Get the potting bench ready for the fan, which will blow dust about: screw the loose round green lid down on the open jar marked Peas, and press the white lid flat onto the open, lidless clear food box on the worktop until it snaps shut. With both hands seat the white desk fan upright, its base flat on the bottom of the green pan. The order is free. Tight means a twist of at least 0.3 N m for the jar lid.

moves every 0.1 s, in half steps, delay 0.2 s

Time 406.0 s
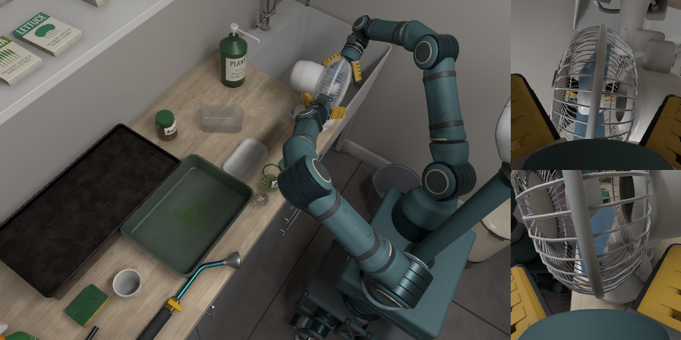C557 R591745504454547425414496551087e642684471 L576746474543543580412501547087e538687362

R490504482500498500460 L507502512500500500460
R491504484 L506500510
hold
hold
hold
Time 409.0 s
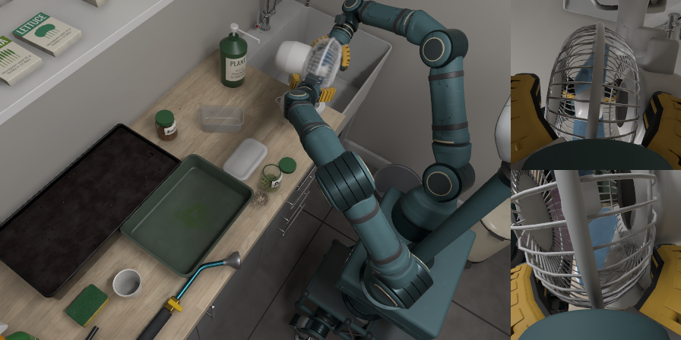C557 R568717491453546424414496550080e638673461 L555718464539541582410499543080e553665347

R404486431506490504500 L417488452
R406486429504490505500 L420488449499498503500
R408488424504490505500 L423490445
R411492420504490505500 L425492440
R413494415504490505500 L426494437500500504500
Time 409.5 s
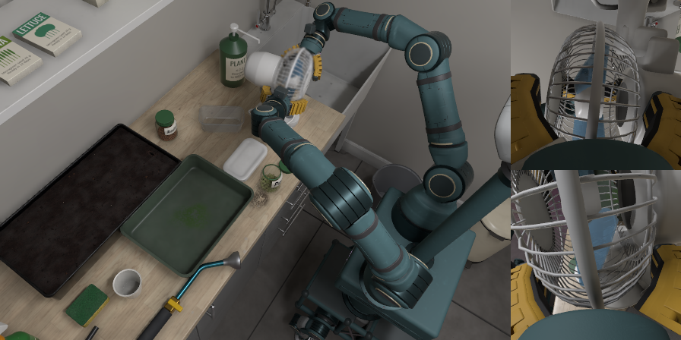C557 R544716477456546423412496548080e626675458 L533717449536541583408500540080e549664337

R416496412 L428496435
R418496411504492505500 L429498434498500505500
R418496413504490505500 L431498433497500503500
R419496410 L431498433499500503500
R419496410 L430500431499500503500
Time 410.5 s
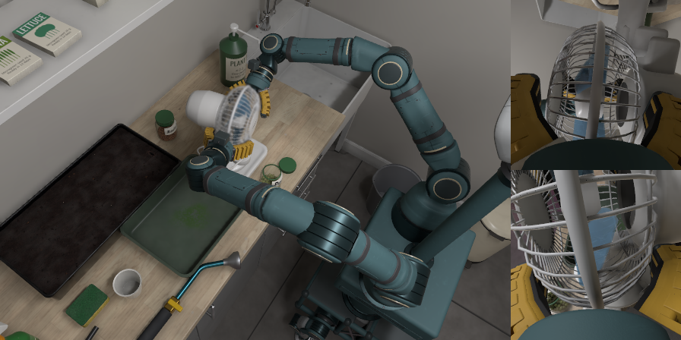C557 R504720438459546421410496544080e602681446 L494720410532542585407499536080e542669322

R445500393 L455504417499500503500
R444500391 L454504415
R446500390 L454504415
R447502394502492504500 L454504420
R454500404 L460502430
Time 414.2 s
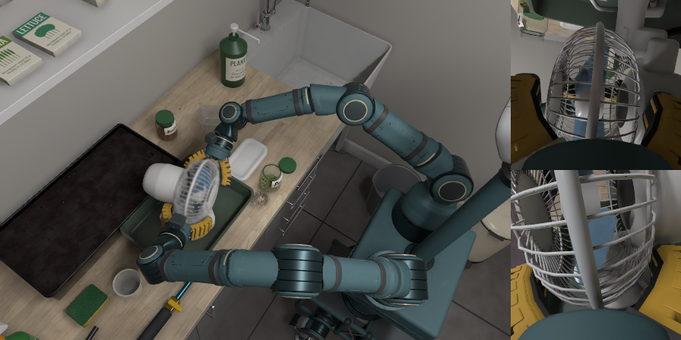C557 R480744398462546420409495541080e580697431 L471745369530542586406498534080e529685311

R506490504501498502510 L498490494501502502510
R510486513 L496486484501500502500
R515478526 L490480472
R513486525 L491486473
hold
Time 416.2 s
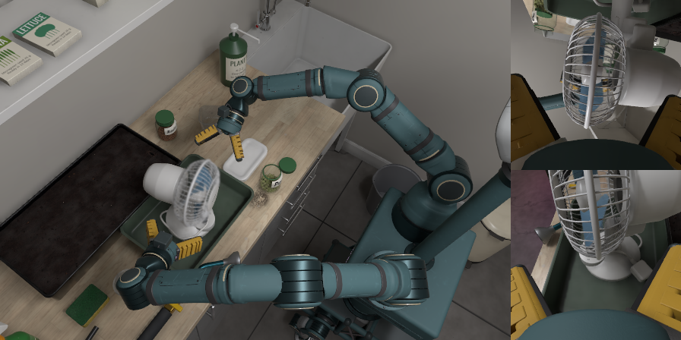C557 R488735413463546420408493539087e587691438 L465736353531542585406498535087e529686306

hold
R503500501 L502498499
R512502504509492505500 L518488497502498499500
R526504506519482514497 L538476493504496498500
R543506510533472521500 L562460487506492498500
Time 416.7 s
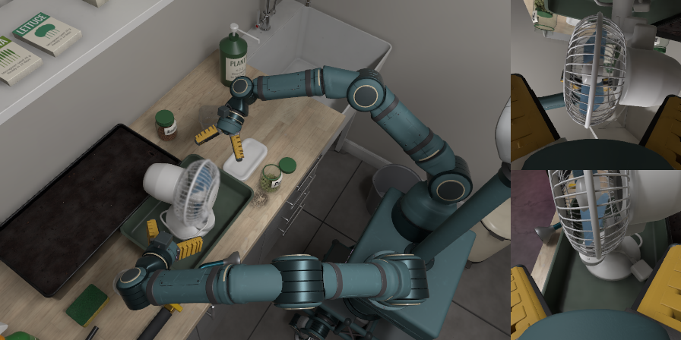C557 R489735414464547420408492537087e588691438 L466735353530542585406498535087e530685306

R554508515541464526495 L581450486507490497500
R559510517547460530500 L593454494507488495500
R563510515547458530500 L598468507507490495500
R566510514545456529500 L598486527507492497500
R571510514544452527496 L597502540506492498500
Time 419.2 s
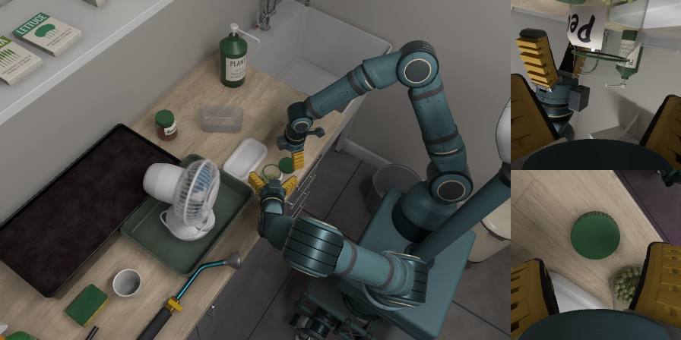C557 R548771439500600500537500407073e612667437 L531760410509526596400500509087e536675320

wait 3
L499500498
hold
hold
L498500501
hold
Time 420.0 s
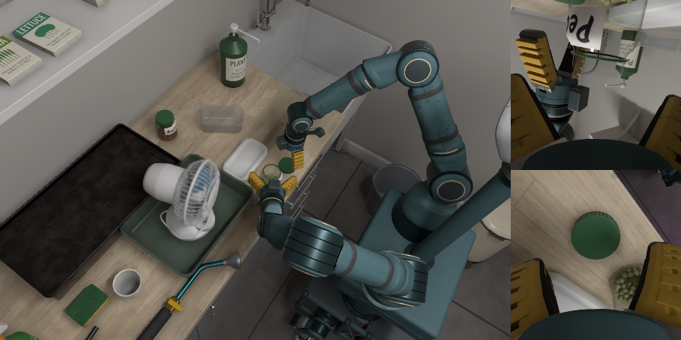C557 R548770439500600500537500407073e612667437 L531760410509526596400500509087e536675319

hold
R500520500 L502520514506500500500
R500542500 L503540529512500497500
R498558501 L502558542514500498500
R498560501 L501562545515500500496
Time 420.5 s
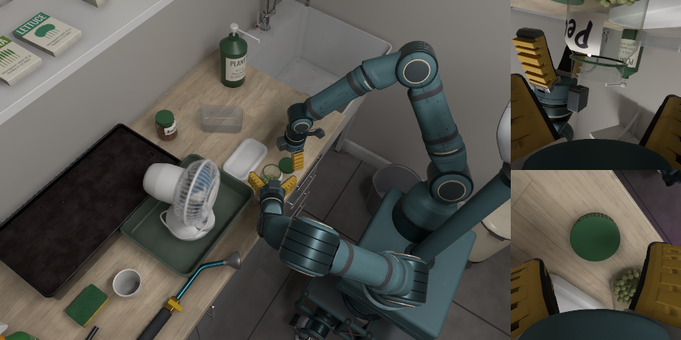C557 R548774438500600500537500407073e610669438 L531764413509522597400500509087e532680322

R500548500 L505554537511500500500
R500530500501500502460 L504540524504500498460
R500512500501500502460 L500520511502500499460
R502504499500500500460 L501506502500500500460
L500506500498500501490
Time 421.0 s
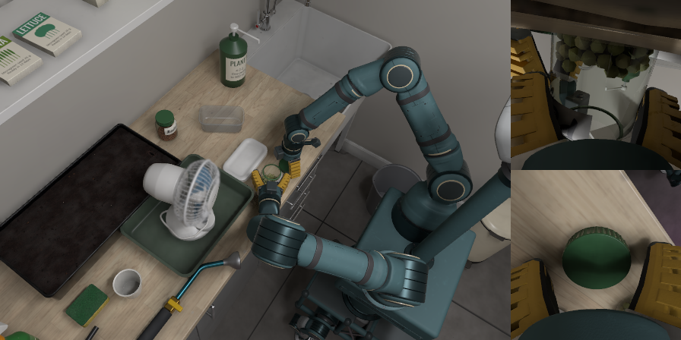C557 R548785438500600500537500407073e604673439 L531775421509514599400500510067e523695330

L500506500498500501490
R500500500500500500460 L500506500500500500490
R500502500500500500490
R500502500500500500490
R500502500500500500490
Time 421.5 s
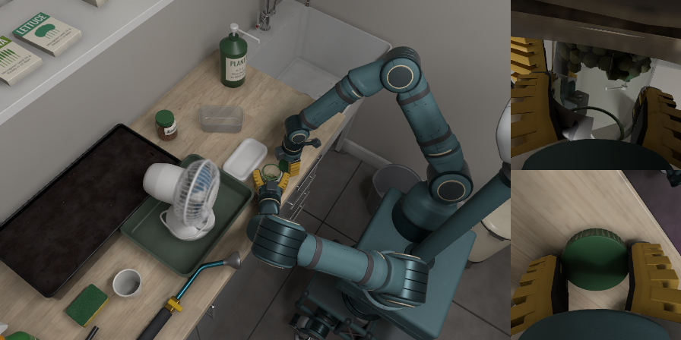C557 R548785438500600500537500407053e604673439 L531775421510515598400500510066e523695330

R500502500500500500490
hold
hold
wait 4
R499484503
R498462501498496501500
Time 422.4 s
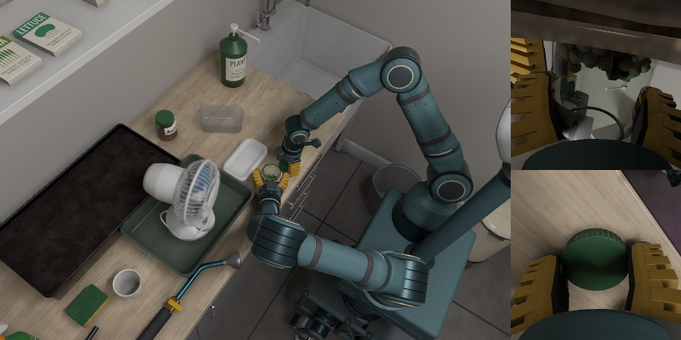C557 R548785438500600501537500407053e604673438 L531775421510514598400500510066e523695330

R490434502498480501500
R483416501499460503500
R473410498497432503500
R468416491495410504500
R469422476497398503500
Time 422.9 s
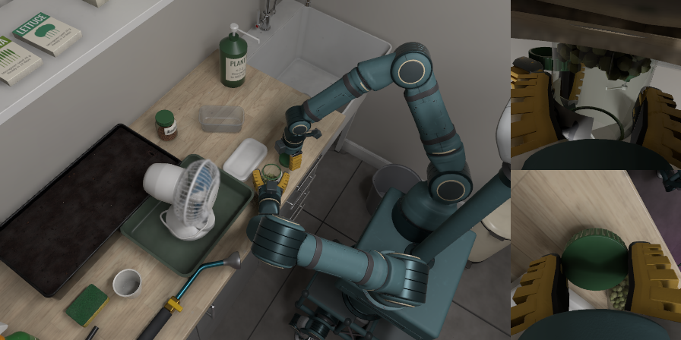C557 R545770438498600500554500416053e613668440 L531775421510514598400500510066e523695330

R474434459500396504500
R470454443503398501500
R463476437506400500500
R458498440506410498500 L499506498
R465514452506428498500
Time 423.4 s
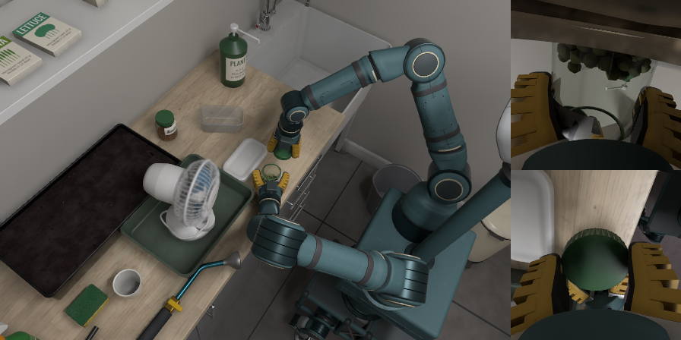C557 R538753429498600497600501492053e613669441 L531775421510514599400500510066e523695330

R477522471502458499500
R490522487
R497514499500498500500
hold
R500500500
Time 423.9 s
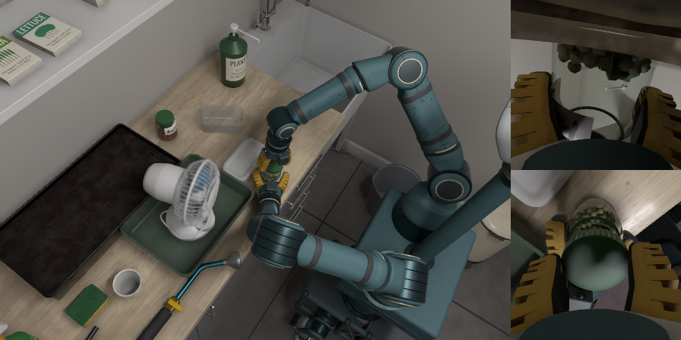C557 R531757420500600500594500535053e606673440 L531775421509514599400500510066e523695330

hold
R500502500
R498510501
R498518501
R500524500
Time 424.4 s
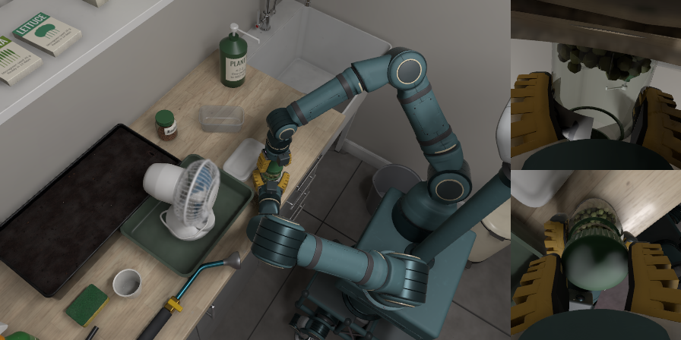C557 R532757420500600500594500535053e605673440 L531775421509514599400500510066e523695330

R501524502500506500500
R499520503500536500500
R499518503500572500490
R500512500500598500490 L499506498
R500504500500610500490
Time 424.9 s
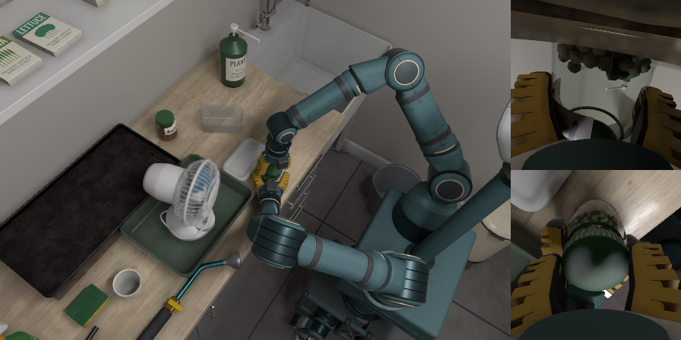C557 R531762420500600500598500519053e604674438 L531775421510514598400500510066e523695330

R500504500499614498500
R500504500499616498500
R500504500500614500500
R502504499500614500500
R502504499500616500500
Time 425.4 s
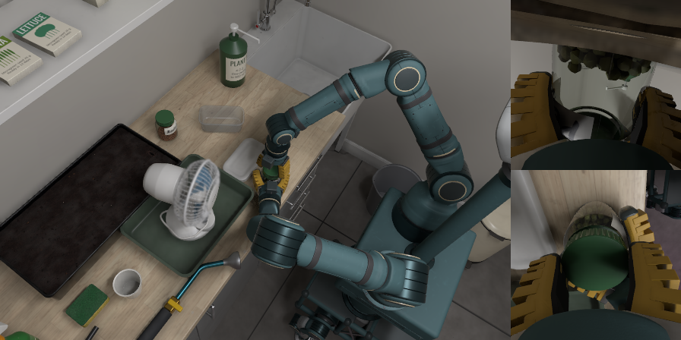C557 R531762420500600500571500430053e603670430 L531775421510514599400500510066e523695330

R500504500500616500500
R500504500500614500500
R500504500500616500500
R500504500500616500500
R500504500500614500500
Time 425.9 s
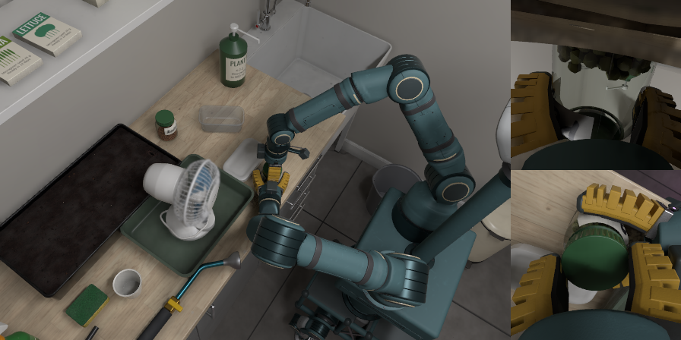C557 R531763420500600500477500403053e601667421 L531775421510514599400500510066e523695330

R502504499500614500500
R502504499500616500500
R500504500500616500500
R500504500500614500500
R500504500500614500500
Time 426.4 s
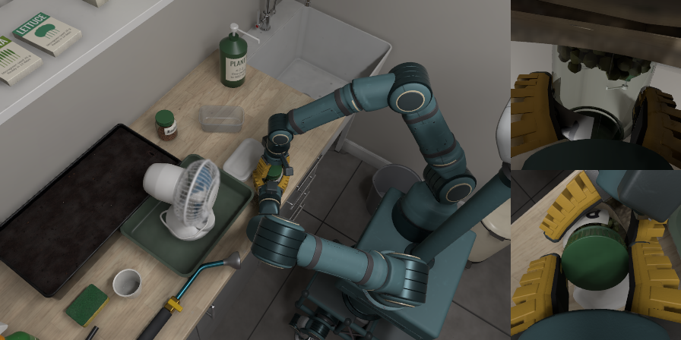C557 R531763420500600500405500469053e600665411 L532775421510514599400500510066e523695330

R500504500500616500500
R500504500499616498500
R500502500499616498500
R500502500500616500500
R500504500500614500500
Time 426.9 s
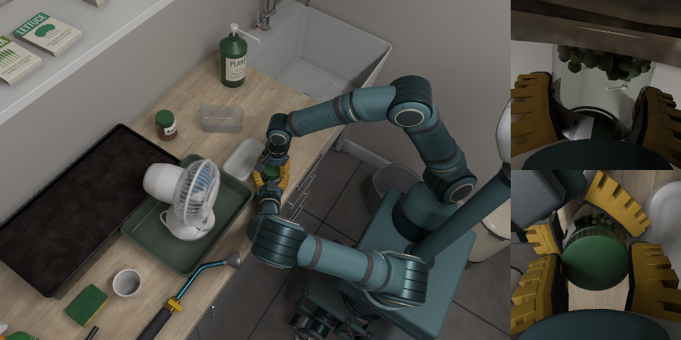C557 R531763420500600500423500564053e597666400 L531775421510514599400500510066e523695330

R500502500500600500500
R500502500500584500500
R500502500500552500500
R499502498500524500500 L497504499498494501490
L497504499498494501490
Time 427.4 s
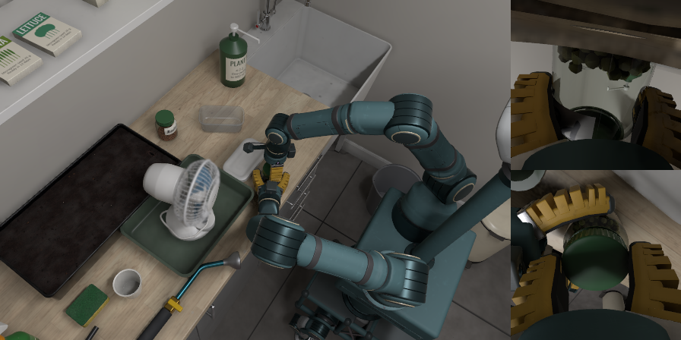C557 R531763420500600500497500600053e596667391 L532775421512514598401500512066e523695330

L498502501498496501490
hold
hold
hold
hold
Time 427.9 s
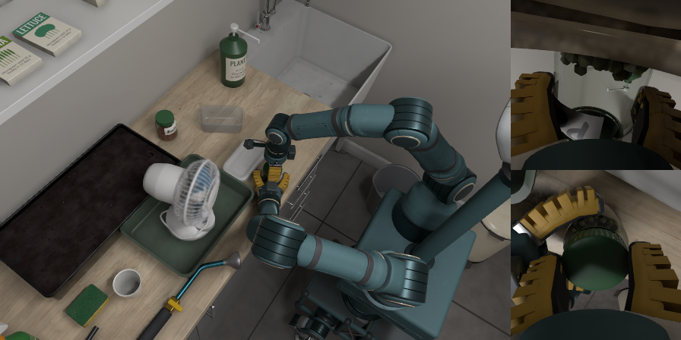C557 R532763420500600501502499600053e595668390 L532775420511515598401500511065e523695330

R498504496497502499521 L498502501501496502513
hold
hold
R498502496500504500500
R500500500500502500500
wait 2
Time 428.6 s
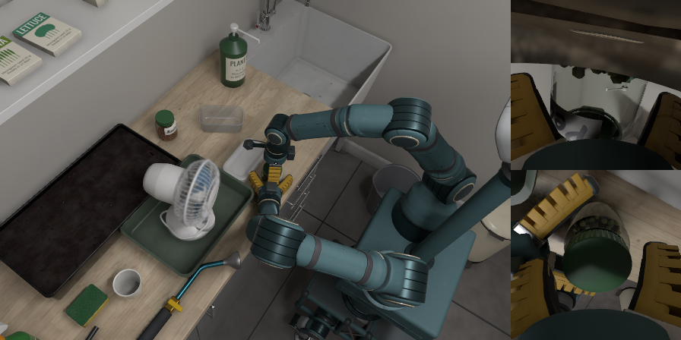C557 R531763420500600500503500600071e595668390 L531776421510515598400500510083e523695330

L498500501
hold
hold
hold
R500486500 L500496496
R500470500500500500495 L500490489
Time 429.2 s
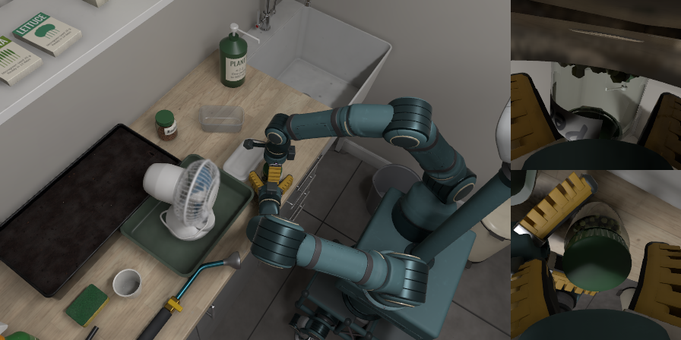C557 R531763420500600500503500600071e595668390 L531776421509515598400500509083e523695330

R497456508500496500500 L498480479
R494454516500486500481 L497468471
R485472537500464500500 L495454463
R477490555500442500482 L496444458498502501500
R473504570500430500500 L497442460496510510500
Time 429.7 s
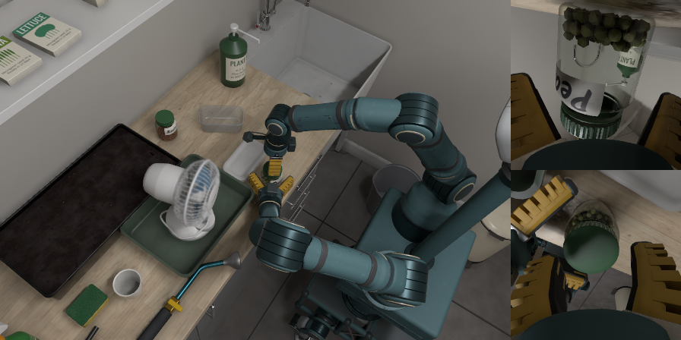C557 R530754424500600500491500600054e598665393 L531769415509515598400500509083e526688325

R471512571500428500489 L500450470489520522496
R472530568500430500500 L502460480484534535500
R473546565500434500491 L503466486480542545493
R471560562501438502500 L502470490479546550500
R472564557501442502495 L502472490479544548500
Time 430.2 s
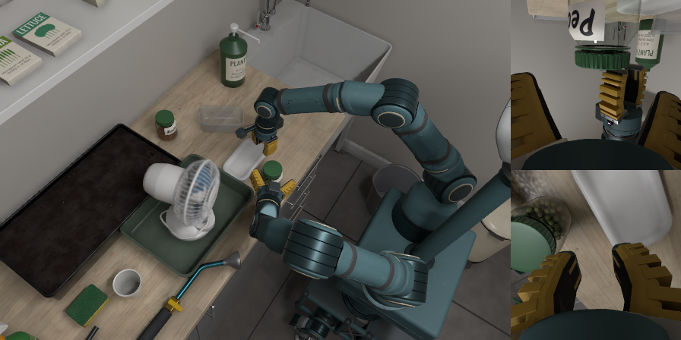C557 R523760441501600500435501576025e591673410 L531757407525529592407479532077e539673318

R477558549500450500500 L503476492482538540500
R484542535500464500500 L502484495486528530500
R492522516501482502500 L501490497494516516500
R498506505501494502500 L501496497
hold
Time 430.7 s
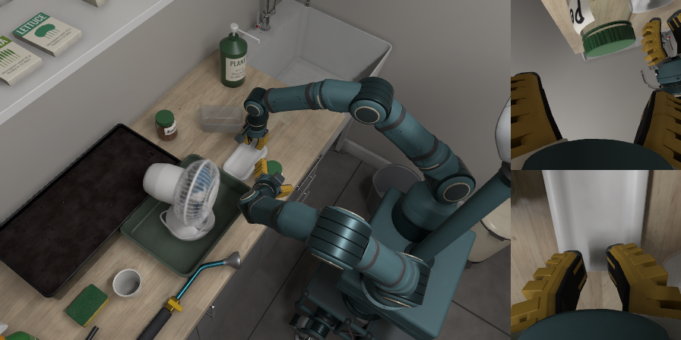C557 R517772452500600500411500546021e585683420 L531751405537551578430460559077e547665320

R500500500
hold
hold
R500514500 L502496504495512513494
R500530500 L503494507487526527489
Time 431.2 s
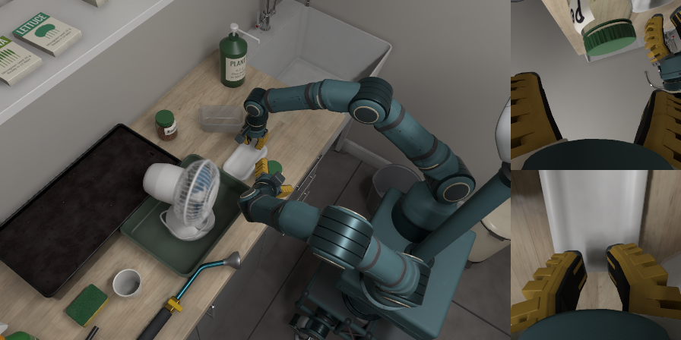C557 R517772452500600500411500546021e585683420 L532751405537550578430460559077e547665320

R500542500 L503490512482536540500
R500542500 L503490512480542545485
R502532499 L504488509481540543500
R503520501 L504492509483534537496
R509514507 L503496512486526530500
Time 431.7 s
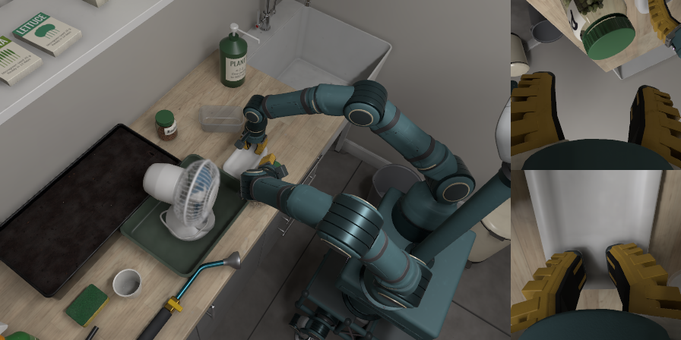C557 R517780452500600500411500546021e582687421 L532749408538573557467453582063e552661325

R523514514 L502500516487524527493
R539514527 L505504524484532535500
R551512533 L510506530482540544493
R557512539 L510504535479544548500
R557512539 L509504533479546548496
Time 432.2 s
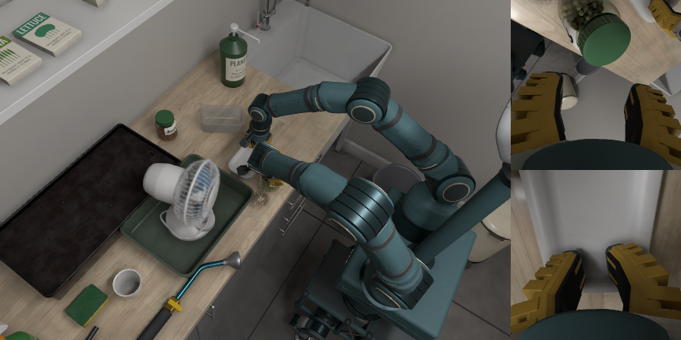C557 R524780456500600500411500546022e585684423 L534749412525589537506460592049e557659333

R548512532 L507502527482536540500
R535510522 L505502522487528531496
R521496513 L505504522488522524500
R509480507 L506508526489520522496
R502466504 L510508530490520524500
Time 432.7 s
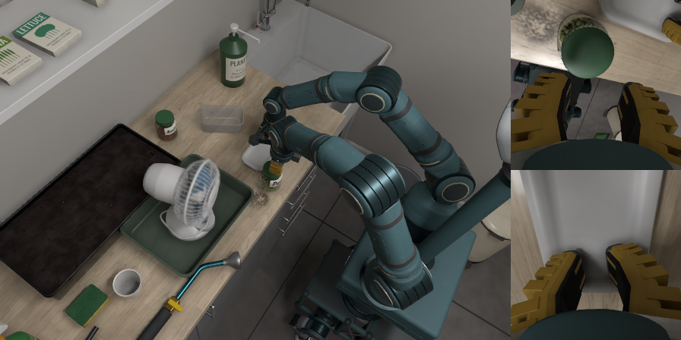C557 R534780463501600500411501546022e591680427 L536750419503598518544482588044e563657344

R500462500 L511506526491520521500
R499476498 L507502517495512513500
R500490500 L500502506498504505500
hold
hold
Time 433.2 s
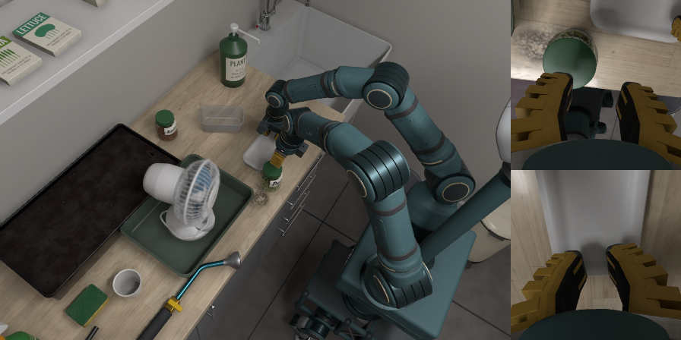C557 R534774463500600500411500546021e593676427 L537751424491599513557495582042e567658351

R492500501497488503497 L506500504
R482500503492476508500 L509500511
R471498508488462514500 L514502522
R463498509484450518491 L519504529501500502500
R461498510482442520500 L523512534
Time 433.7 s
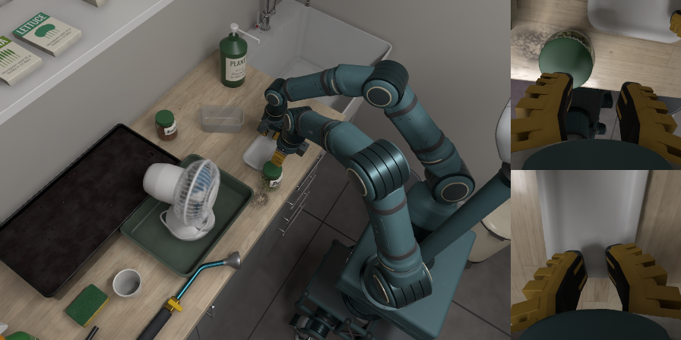C557 R531773464496600495405497532020e594678431 L539751427491599513557495582042e567658353

R463500509481442523496 L520518537
R465500504483444527500 L516528539
R468500500485444528497 L513538536
R471500497486444530500 L508546529
R471502497486444530500 L504548524
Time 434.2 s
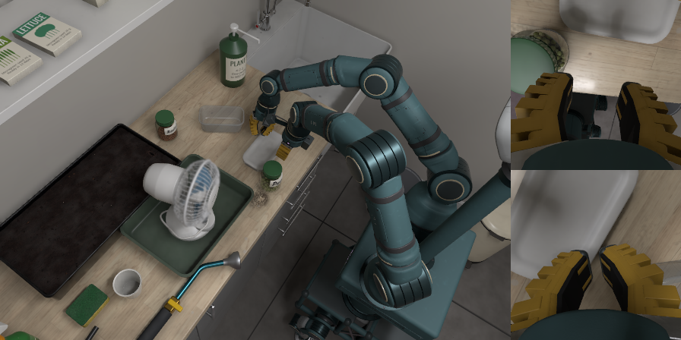C557 R521773465483595474404478483006e597686446 L544757436490599513557495582042e569662362

R472502496488444533500 L500552522
R474500495489448537493 L499552520
R476496495490450539500 L498546516500500500500
R476496495491450536500 L498538512
R481498495493460531500 L497528508
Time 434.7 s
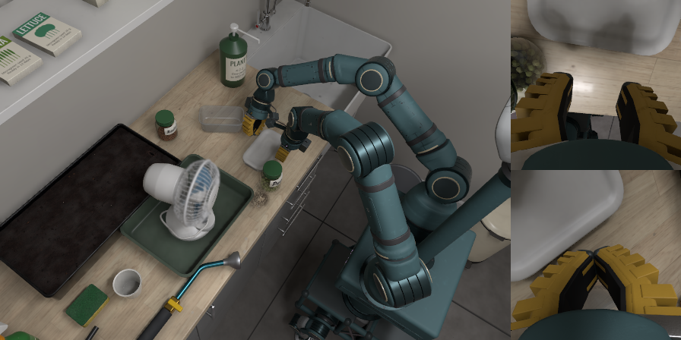C557 R514773464473585454433449446000e599697457 L544770441490599513557495582042e567668372

R488500496494472522500 L498520505
R495500498496486512500 L499508503500500500500
hold
L500500500
hold
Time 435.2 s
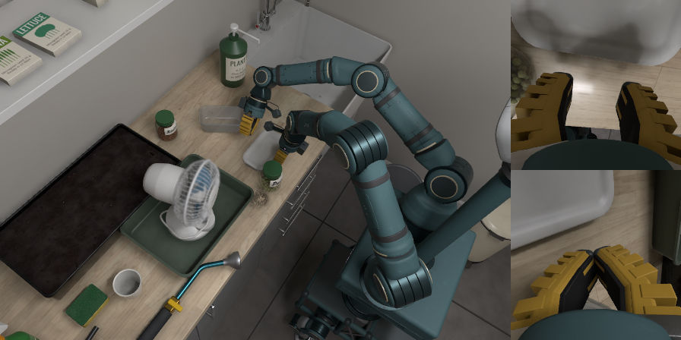C557 R511773463470578444456437436000e599704460 L544774443490599513557495582042e566671375

R500502500 L502504499
R500514500 L500514500
R502528499 L498528501
R504540498 L495540504
R506542498 L495542504
R507532495 L493532505
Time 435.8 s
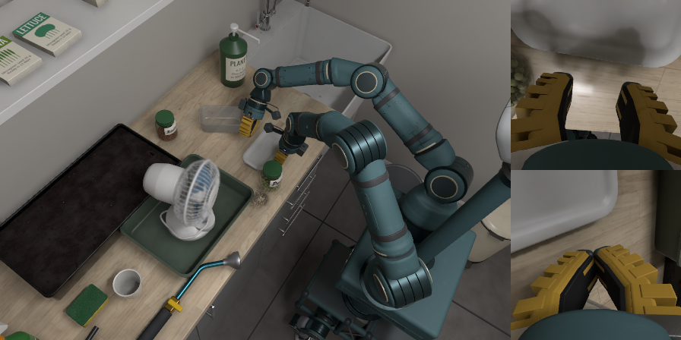C557 R512776463470578445456437436000e598706461 L544778443490599513557495582042e566673377

R510518492 L492516506
R510506492 L490506506
R510502494 L490502506
L493500505
hold
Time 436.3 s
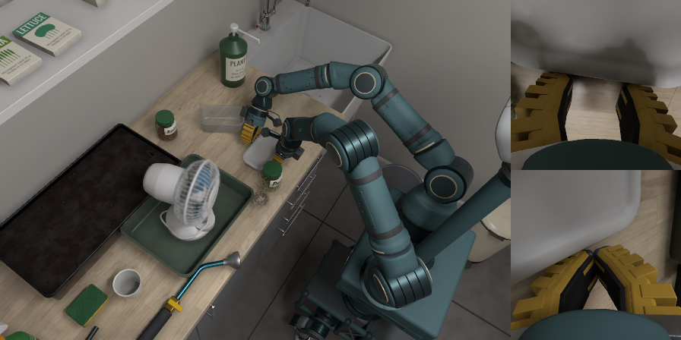C557 R514782462470578445456437436000e599706462 L542784444490599512557495582042e564677380

hold
R505494496 L493492503503500503500
R505484496 L493482503504500505500
R505464496497498499500 L493462503503498507500
R504448498494500500500 L492444506500500511500
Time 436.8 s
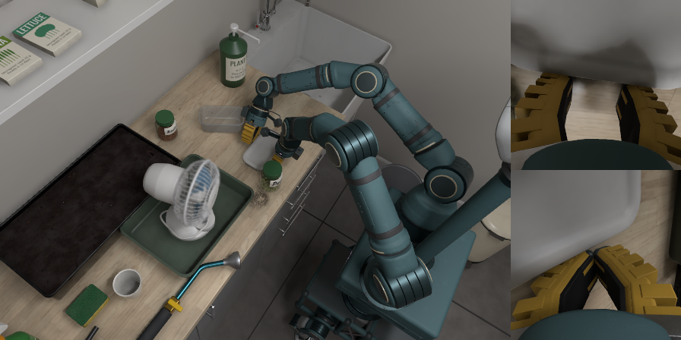C557 R514781462469578445456437436000e600705462 L542783444490599513557495582042e565676379

R498438510493508503500 L482434508501508513500
R490434524493518503500 L467432514500518511500
R479438537496530502500 L447436518502528510500
R470446547497538499500 L432442524506536508500
R464456554497542499500 L421452528507542506500
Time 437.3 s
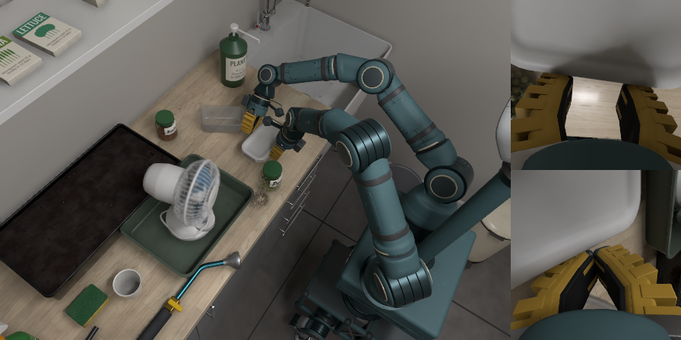C557 R512767466463575445453434442000e603699462 L538769446483598514564500577042e566670374

R462466555499542498500 L416464533507542506500
R462478555499544498500 L413478536509542505500
R461486553499544498500 L412484539509544505500
R462494548497544499500 L412490539509542505500
R458496550498544501500 L407496543509542505500
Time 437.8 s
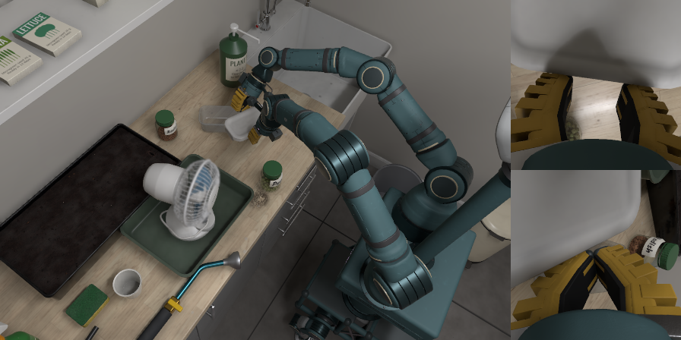C557 R502758481445575463434434464000e600700460 L519760453487596525588499547042e551678369

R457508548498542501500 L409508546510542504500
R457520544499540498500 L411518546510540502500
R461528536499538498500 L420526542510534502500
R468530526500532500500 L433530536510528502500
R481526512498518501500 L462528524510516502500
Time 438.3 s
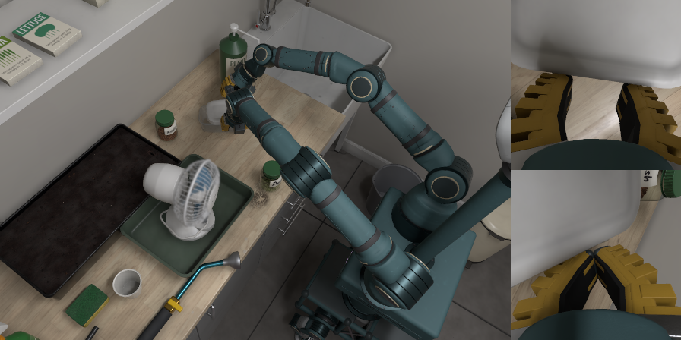C557 R492759495435575486426434491000e592708457 L497762462497594534600499510042e537701374

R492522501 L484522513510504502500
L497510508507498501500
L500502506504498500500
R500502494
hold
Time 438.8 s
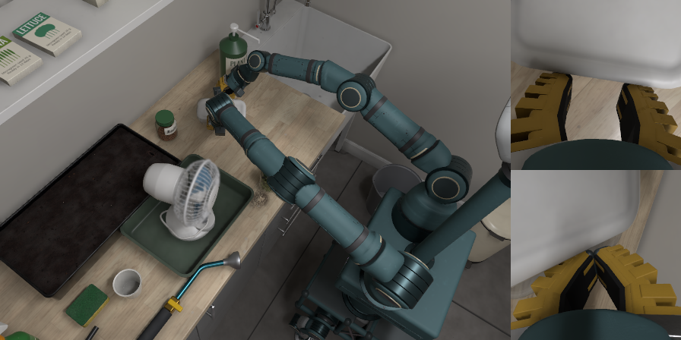C557 R488764499433574493426433500000e590713456 L489768466500592540600500499042e535709376

R498502494500500500500
R497500499500500506500 L498498512506498500500
R498500505500500515500 L496498517513498499500
R495500515499500518500 L495500526517496499500
R493500520499498520500 L493500531518496501500
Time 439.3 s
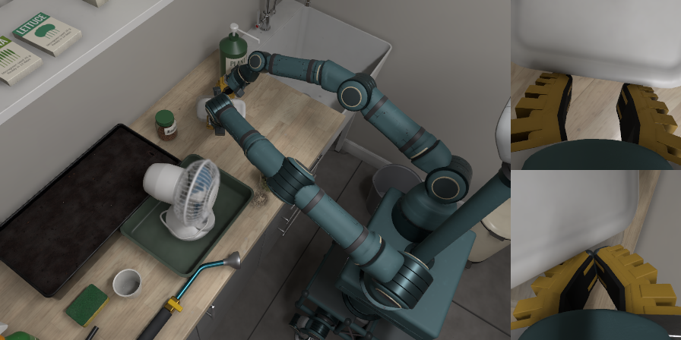C557 R488764500430571494429430499000e591712457 L489768467501590543600500499042e534710376

R490502524499498520500 L491502536517496499500
R490502524499498520500 L491500536517496499500
R490500524499498520500 L492500538517496499500
R492500523500500522500 L493500535516496502500
R494500518499500520500 L493500531516498502500
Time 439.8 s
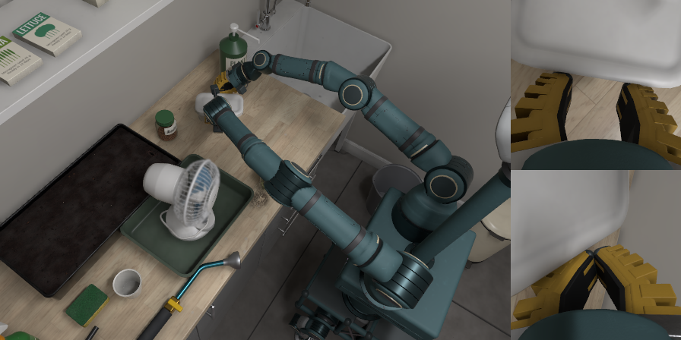C557 R486764507419558494442419499000e594720462 L487768474500583556600500501042e534715377

R496502510499500520500 L497500523515498500500
R497500503 L497498514511498500500
R498500496498498505500
L500498506
hold
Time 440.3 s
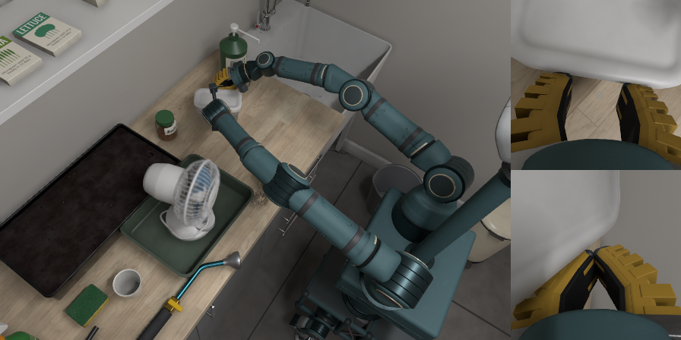C557 R486764511412547495453412498000e596725465 L486768478499578563600500501042e533718378

hold
hold
R497512493 L502504506499494498500
R496520491497496499500 L504512505499490498500
R494526492 L506518504499490498500
R496524491 L504518505497492499500
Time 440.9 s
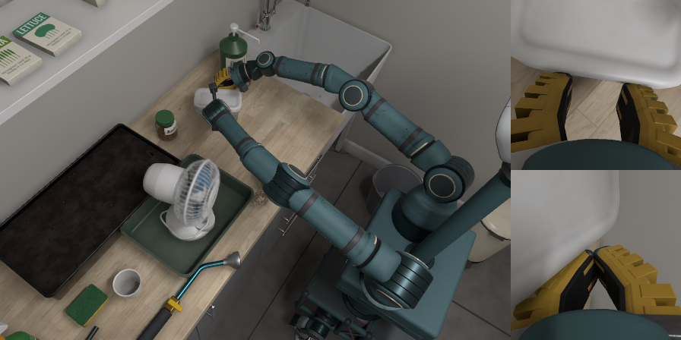C557 R486765511412547495453412499000e595727465 L486769478498578563600500503042e533718378

R497522493 L502516506
R499518492 L502512506
R500520485497496499500 L502510499
R502520478497494497500 L504510490
R503518471497492497500 L506506484
